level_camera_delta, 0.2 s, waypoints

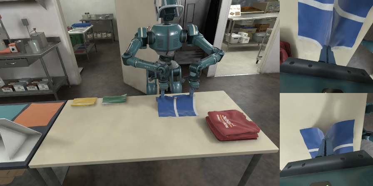R 134 631 950, 0 100 -1, -4 1 100, 3. L 341 631 952, 0 100 1, -3 -1 100, 2. Base. Camera 1524, -3 53 85, 100 5 0

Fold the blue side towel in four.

R499471514501501500503 L499470509500501500498 B500500500
